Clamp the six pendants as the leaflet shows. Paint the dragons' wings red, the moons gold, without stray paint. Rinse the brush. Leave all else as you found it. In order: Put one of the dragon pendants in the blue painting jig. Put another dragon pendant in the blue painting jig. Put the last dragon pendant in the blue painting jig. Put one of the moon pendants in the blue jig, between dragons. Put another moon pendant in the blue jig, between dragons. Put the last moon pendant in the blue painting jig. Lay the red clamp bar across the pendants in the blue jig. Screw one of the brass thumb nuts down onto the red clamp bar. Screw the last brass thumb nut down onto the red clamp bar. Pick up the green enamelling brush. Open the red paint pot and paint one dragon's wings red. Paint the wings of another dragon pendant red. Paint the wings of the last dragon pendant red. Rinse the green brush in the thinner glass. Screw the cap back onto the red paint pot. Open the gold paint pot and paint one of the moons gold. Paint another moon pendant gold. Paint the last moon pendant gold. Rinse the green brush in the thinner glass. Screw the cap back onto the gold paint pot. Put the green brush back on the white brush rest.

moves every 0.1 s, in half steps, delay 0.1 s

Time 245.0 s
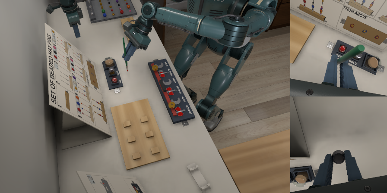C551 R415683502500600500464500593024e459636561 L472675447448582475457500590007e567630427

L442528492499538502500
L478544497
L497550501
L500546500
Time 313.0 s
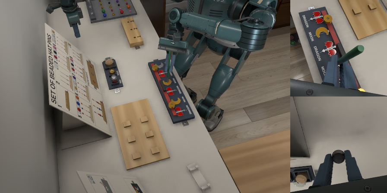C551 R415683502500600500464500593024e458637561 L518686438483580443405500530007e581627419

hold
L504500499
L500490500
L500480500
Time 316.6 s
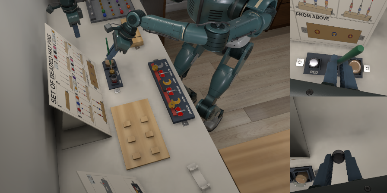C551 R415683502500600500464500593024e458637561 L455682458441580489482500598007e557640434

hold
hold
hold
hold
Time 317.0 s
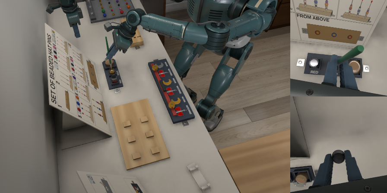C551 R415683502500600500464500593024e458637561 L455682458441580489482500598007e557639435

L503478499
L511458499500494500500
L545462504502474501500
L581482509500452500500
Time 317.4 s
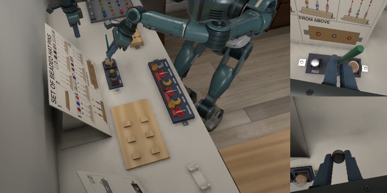C551 R414683502500600500464500593024e458637561 L456677458441580489481500598007e557637434

L603494511500440500500
L607498514501436498500
L609502513501434498500
L610502516501434498500
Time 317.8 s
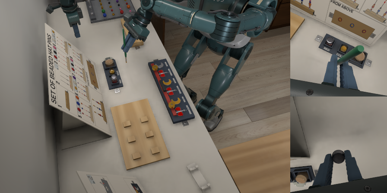C551 R415683502500600500464500593024e458637561 L476675460450580467445499583007e562628433

L612502516501434498500
L610504517501436498500e498472520
L591518516501444498500e495474524
L570534511501454498500e492476525
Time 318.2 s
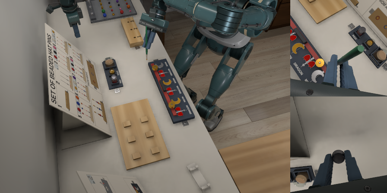C551 R415683502500600500464500593024e458637561 L499675464470580448413499549007e563621436

L536546505501474498500e488494519
L506546500
L496536501
L496520499500500500500
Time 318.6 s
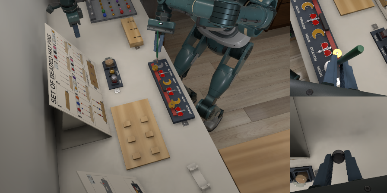C551 R415683502500600500464500593024e458636561 L508684465482580443405500530007e561620439

L500508500
hold
hold
L497502510
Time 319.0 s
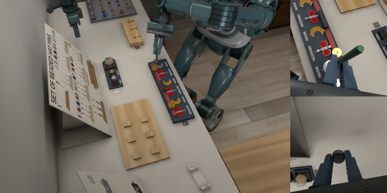C551 R415683502500600500464500593024e458636561 L507686465482580443405500530007e560621439

L495502517
L495502515
L497502503
L499502491
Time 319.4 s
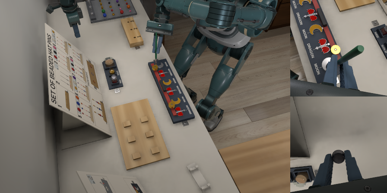C551 R415683502500600500464500593024e458636561 L506686467482580443405500530007e559621441

L500502481
L503502478
L508502480
L512502483
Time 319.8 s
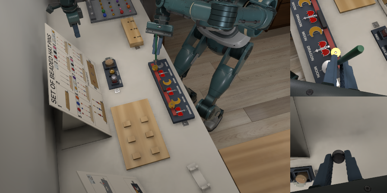C551 R415683502500600500464500593024e458636561 L506686465482580443405500530007e560621439

L512502487
L507502492
L501502498
L496502501
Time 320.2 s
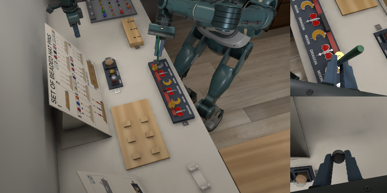C551 R415683502500600500464500593024e458636561 L508686462482580443405499530007e563621436

hold
L505502497
L510502495499500502500
L503502499
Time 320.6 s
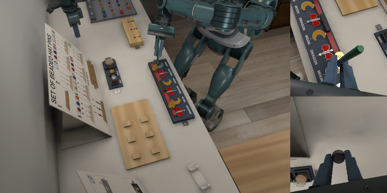C551 R415683502500600500464500593024e458636561 L509686462482580443405500530007e562621437

L491502503
hold
L498502499
L508502496
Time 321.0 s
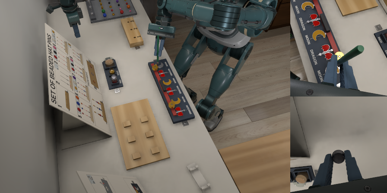C551 R415683502500600500464500593024e458636561 L508686462483580443404501529007e562621437

L514502496
L519502500
L522502505
L522502509
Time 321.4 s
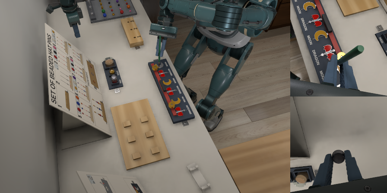C551 R415683502500600500464500593024e458636561 L511686462482580443405499530007e563620436

L522502511
L514502509
hold
L499502497
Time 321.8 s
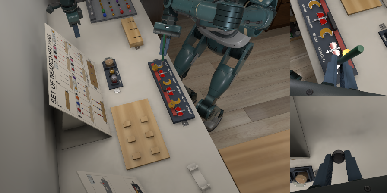C551 R415683502500600500464500593024e458636561 L514686464481580442405499530007e564620436

L496502492
L499502497
L505502504
hold
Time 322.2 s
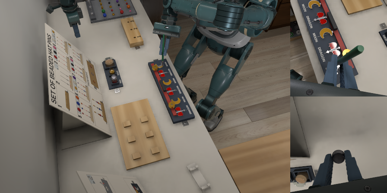C551 R415683502500600500464500593024e458636561 L514686464482580443404500530007e564620436

L503502499
hold
L499502496
L502502501
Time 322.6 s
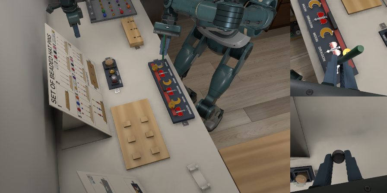C551 R415683502500600500464500593024e458636561 L514686464482580443405499530007e564620436

L503502505
L502502513
L501502517
L500502515
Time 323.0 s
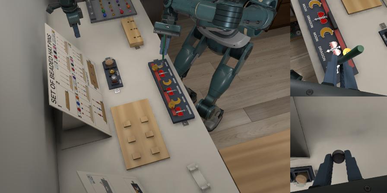C551 R415683502500600500464500593024e458636561 L515686465482580442404500530007e563620437

hold
L499490502
L499478502
L498480499
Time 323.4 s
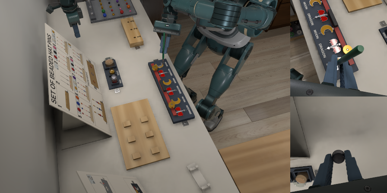C551 R415683502500600500464500593024e458636561 L515685467482580443404500530007e562619438

hold
hold
L500500500
L500496500
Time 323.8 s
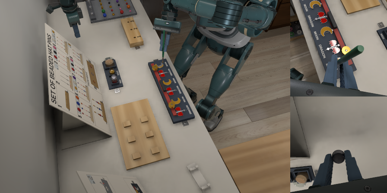C551 R414683502500600500464500593024e458636561 L514683467482580443404500530007e563618438

L500478500
L494458498500504500500e518464510
L460460494500520500500e520462510
L424474489500538500500e510486501
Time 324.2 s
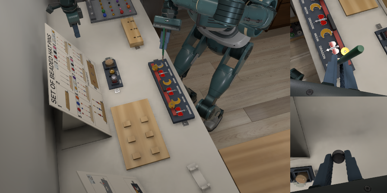C551 R414683502500600500464500593024e458636561 L514679466482580443405500531007e565615438

L398490483500552500500
L388496482500560500500
L384500483499562502500
L384500483499562502500
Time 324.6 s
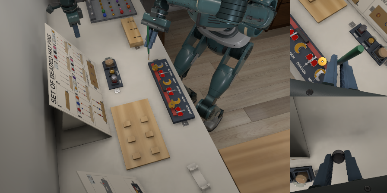C551 R415683502500600500464500593024e458636561 L495675463464581453421500561007e566616437

L386500483499562502500
L387500486499562502500
L389502486499562502500
L395508486501558503500
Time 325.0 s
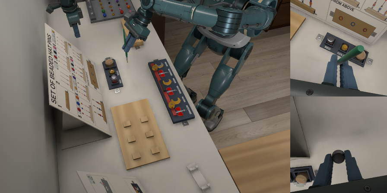C551 R415683502500600500464500593024e458636562 L471675460447580473455500589007e562625434

L429526493501540503500
L467544498499518502500
L491552501
L500550500500502500500
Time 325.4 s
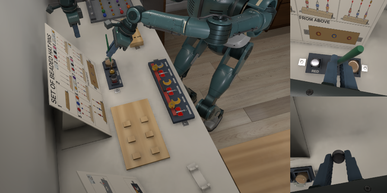C551 R414683502500600500464500593024e458636562 L455680458441580489482500598007e557634435

L502532501
L500512500
hold
L500498500
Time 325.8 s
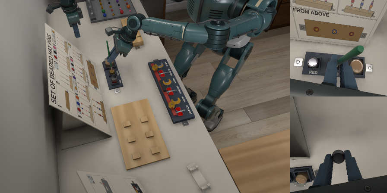C551 R415683502500600500464500593024e458636561 L455687458441580490483500599007e557638435

L500490500
L500482500
L500478500
L500478500
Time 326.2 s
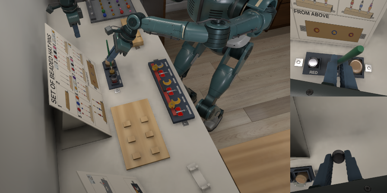C551 R415683502500600500464500593024e458636561 L455685458441580490483500599007e557637435

L500486500
hold
hold
hold
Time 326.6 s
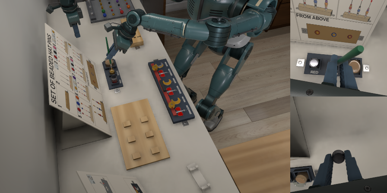C551 R415683502500600500464500593024e458636561 L455682458441580490483500599007e557636435

hold
hold
L502476501500498500500
L510458501500494500500
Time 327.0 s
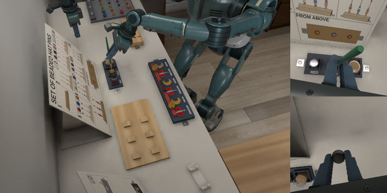C551 R415683502500600500464500593024e458636561 L455682458441580490483500599007e557636435

L543462503500474500500
L582482507500452500500
L605494507500440500500
L609500507501436498500
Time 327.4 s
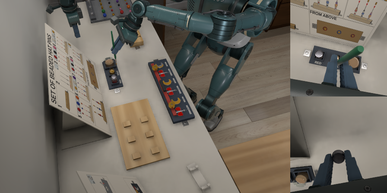C551 R414683502500600500464500593024e458636561 L464675459443580479465500594007e561628434

L611502507501434498500
L612502510501434498500
L614500510501434498500e508460521
L612504512501436498500
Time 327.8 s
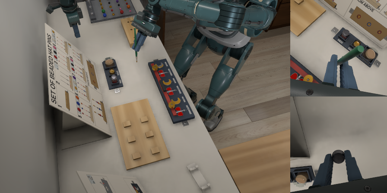C551 R415683502500600500464500593024e458636561 L487675461459580456427499568007e565619435

L600518510501442498500
L579534508501454498500
L545546504501474498500
L516550503501490498500
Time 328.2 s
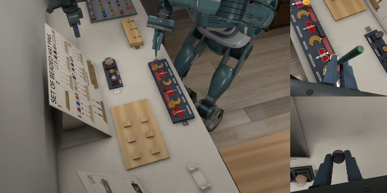C551 R415683502500600500464500593024e458636561 L508678463479580444406499534007e565614438

L502538501
L498520499
L500508500
hold
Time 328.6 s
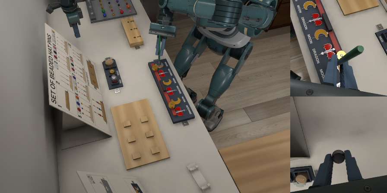C551 R414683502500600500464500593024e458636561 L510686463483580443404500529007e563618438

hold
L495502509
L491502516500500500500
L486502519
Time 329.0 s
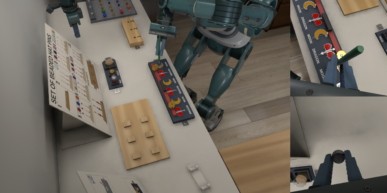C551 R415683502500600500464500593024e458636561 L510686463483580443404500529007e562618439

L486502512
L497502501
L511502493
L520502489
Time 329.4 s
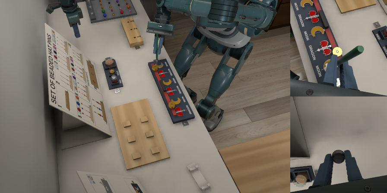C551 R414683502500600500464500593024e458636561 L507686466482580442404500529007e560618441

L523502493
L524502497
L524502503
L517502512
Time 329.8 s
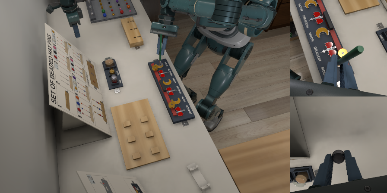C551 R415683502500600500464500593024e458636561 L512686464482580443404499530007e563617439

L509502519
L499502525
L495502524
L495502515
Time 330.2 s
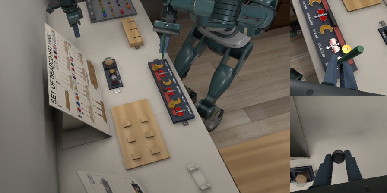C551 R415683502500600500464500593024e458636561 L514686468482580442404500529007e562617440

L497502503
L498502493
L497502482
L493502477
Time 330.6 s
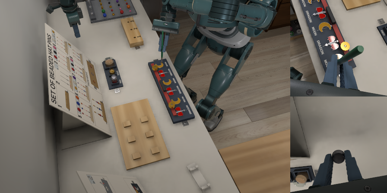C551 R415683502500600500464500593024e458636561 L513686469482580443404500529007e561617441

L492502479
L496502492
L502502507
L505502510
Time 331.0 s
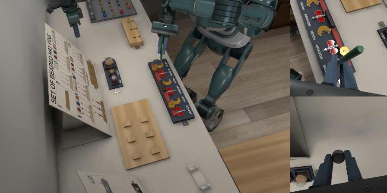C551 R415683502500600500464500593024e458636561 L512686466483580443404500529007e563617439

L502500507
L501488503
L500478500
L500480500
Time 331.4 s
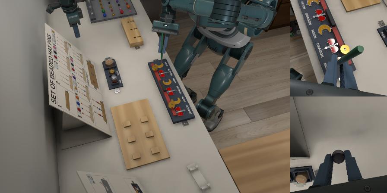C551 R414683502500600500464500593024e458636561 L513685467482580443404500529007e562617440

hold
hold
hold
L500478500
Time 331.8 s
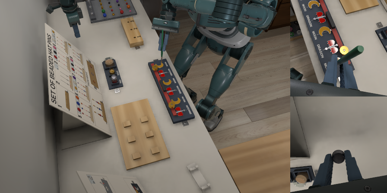C551 R414683502500600500464500593024e458636561 L513683467482580443404500529007e563616440

L494458500500504500500
L460460502500520500500
L424476503500538500500
L397488508500550500500
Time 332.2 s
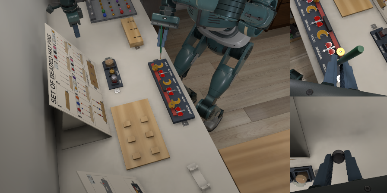C551 R415683502500600500464500593024e458636561 L510676467479580444406500535007e565614440

L388496509499556502500
L386500510499560502500
L384500510499560502500
L383500512499560502500
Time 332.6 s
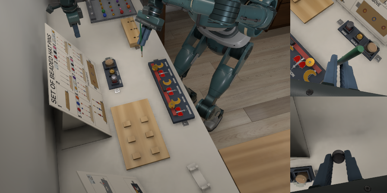C551 R415683502500600500464500593024e458636561 L487675469460580456427500568007e561618440

L385500514499560502500
L387500513499560502500
L393504513501558503500
L422522509501542503500
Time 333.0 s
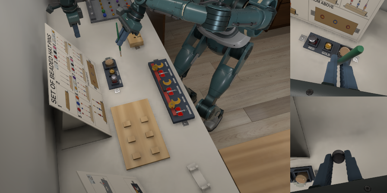C551 R415683502500600500464500593024e458636562 L463675471445580477462500592007e555627442

L454540507499526502500
L480550504499512502500
L494550500
L499532502
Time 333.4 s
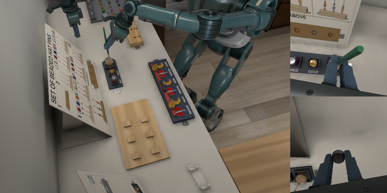C551 R415683502500600500464500593024e458636562 L451682472441580490483500599007e551635444

L502512501
hold
hold
L499500491
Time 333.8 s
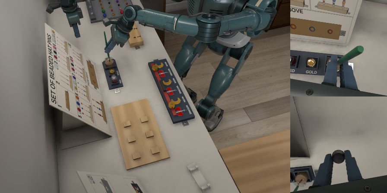C551 R415683502500600500464500593024e458636561 L451686472440580490483500599007e550637444

L500500485
L507500492
L513500506
L507500517
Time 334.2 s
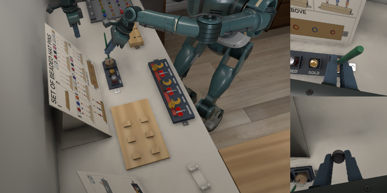C551 R415683502500600500464500593024e458636561 L452686470441580490483500599007e551637442

L498500520
L487500515
L482500505
L483500493
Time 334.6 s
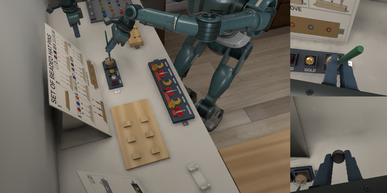C551 R415683502500600500464500593024e458636561 L452686474441580490483500598007e550637444

L491500482
L504500480
L513500485
L518498497
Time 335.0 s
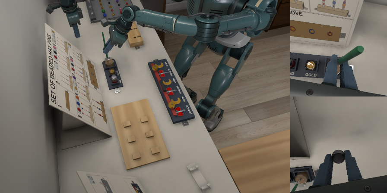C551 R415683502500600500464500593024e458636561 L450686471441580490483500599007e550638444

L518500508
L510500516
L496500520
L484500516
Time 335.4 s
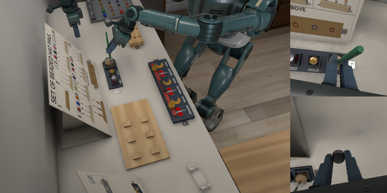C551 R415683502500600500464500593024e458636561 L453686472440580490483500599007e552637442

L482500505
L484500491
L491500482
L503500482
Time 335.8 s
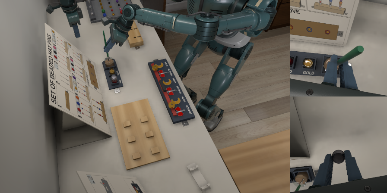C551 R415683502500600500464500593024e458636561 L450686473441580490483500599007e549638445

L513500485
L518500495
L518500508
L509500518
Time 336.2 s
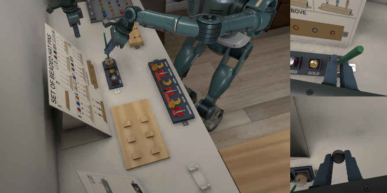C551 R415683502500600500464500593024e458636561 L452686470440580490483500599007e551638442

L496500520
L485500514
L482500503
L483500493
